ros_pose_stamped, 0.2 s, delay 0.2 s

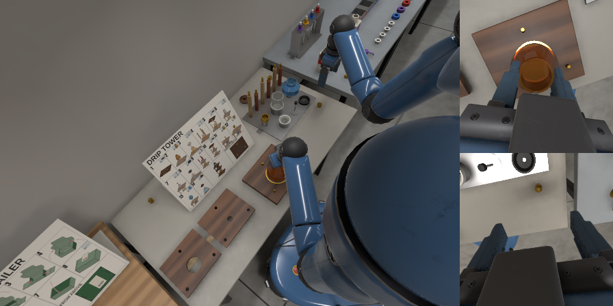R 409 -478 195, 0 0 -100, 0 -100 0, 94. L 363 -53 132, 30 -16 -94, -49 -87 0, 47. Base. Camera 144 336 988, 40 -31 -86, -76 -63 -12
right_pose: {position: {x: 0.4088, y: -0.4780, z: 0.1952}, orientation: {x: -1.000, y: 0.000, z: 0.000, w: 0.000}}
right_gripper: {position: 0.0940}
left_pose: {position: {x: 0.3633, y: -0.0532, z: 0.1317}, orientation: {x: 0.953, y: -0.251, z: 0.167, w: 0.042}}
left_gripper: {position: 0.0465}
base: {forward: 0.0000, left: 0.0000, turn_left: 0.000}

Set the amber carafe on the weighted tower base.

right_pose: {position: {x: 0.4084, y: -0.4774, z: 0.1957}, orientation: {x: -1.000, y: 0.000, z: 0.000, w: 0.000}}
left_pose: {position: {x: 0.3640, y: -0.0547, z: 0.1262}, orientation: {x: 0.952, y: -0.252, z: 0.168, w: 0.043}}
left_gripper: {position: 0.0410}
base: {forward: -0.0001, left: 0.0001, turn_left: 0.000}
